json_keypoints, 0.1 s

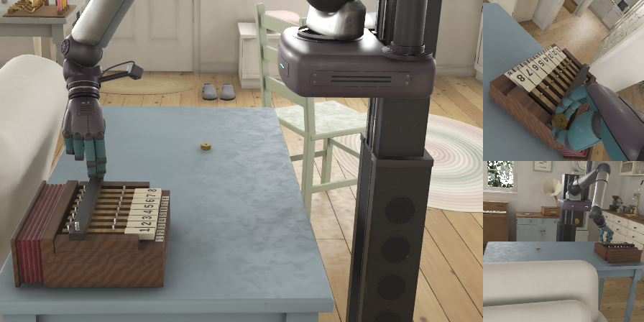R 514 116 903, 0 0 -100, -16 99 0, 19, tips 16 29 124, 25 64 125, 7 63 125, -10 42 57, -22 41 52. Base. Camera 296 1425 1431, -5 -93 -36, -100 4 2
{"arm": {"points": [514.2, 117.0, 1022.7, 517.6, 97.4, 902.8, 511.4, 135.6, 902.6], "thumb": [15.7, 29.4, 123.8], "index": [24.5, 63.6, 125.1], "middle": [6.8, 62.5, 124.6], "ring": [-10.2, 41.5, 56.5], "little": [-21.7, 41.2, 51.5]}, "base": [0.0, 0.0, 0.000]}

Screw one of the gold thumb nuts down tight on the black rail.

{"arm": {"points": [514.0, 116.0, 1023.9, 508.2, 105.0, 904.0, 520.3, 125.9, 903.9], "thumb": [17.5, 49.2, 117.3], "index": [21.7, 52.9, 121.1], "middle": [6.1, 53.1, 120.7], "ring": [-10.3, 42.6, 55.9], "little": [-21.5, 41.6, 51.0]}, "base": [0.1, 0.2, 0.000]}
